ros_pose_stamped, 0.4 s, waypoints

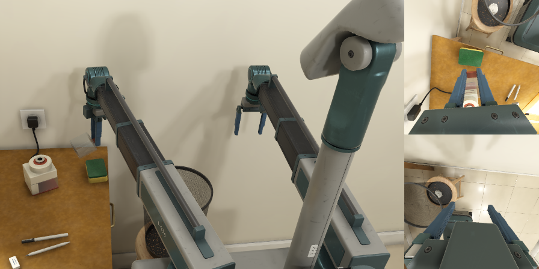R 793 -170 902, 0 0 -100, 0 -100 0, 80. L 771 379 903, -7 6 -100, -93 -37 4, 23. Camera -563 353 1917, 78 -20 -59, -18 -98 10
right_pose: {position: {x: 0.7933, y: -0.1698, z: 0.9020}, orientation: {x: 1.000, y: 0.000, z: -0.001, w: 0.000}}
right_gripper: {position: 0.0800}
left_pose: {position: {x: 0.7710, y: 0.3793, z: 0.9028}, orientation: {x: -0.827, y: 0.561, z: 0.044, w: 0.003}}
left_gripper: {position: 0.0231}

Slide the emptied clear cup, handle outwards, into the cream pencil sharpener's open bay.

right_pose: {position: {x: 0.7933, y: -0.1699, z: 0.9024}, orientation: {x: 1.000, y: 0.000, z: -0.001, w: 0.000}}
left_pose: {position: {x: 0.7759, y: 0.4412, z: 0.9165}, orientation: {x: -0.822, y: 0.542, z: 0.147, w: 0.094}}
left_gripper: {position: 0.0172}
